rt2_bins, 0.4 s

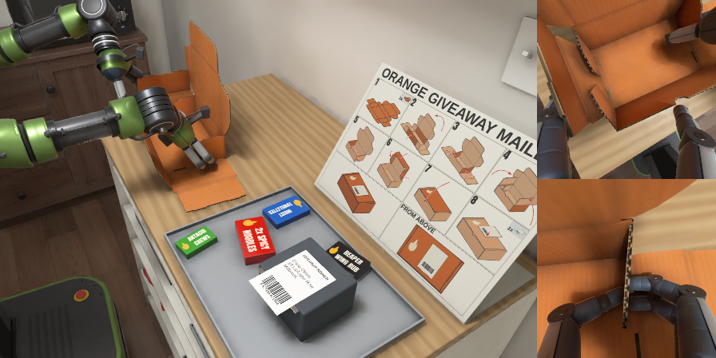R 565 -120 5, 49 -3 -87, -3 -100 2, 0, tips 0 -7 128, 12 11 130, -12 8 125. L 462 69 91, 36 -18 -92, -49 -87 -2, 126, tips 0 75 146, 12 -78 145, -12 -74 147. Base. Camera 331 -964 624, 34 71 -62, 90 -43 1

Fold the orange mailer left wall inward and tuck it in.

0 128 128 128 128 128 128 255 128 128 128 128 128 128 128 128 128 125 124 120 156 114 116 0 128 128 128 128 131 128 128 128 128 128 128 128
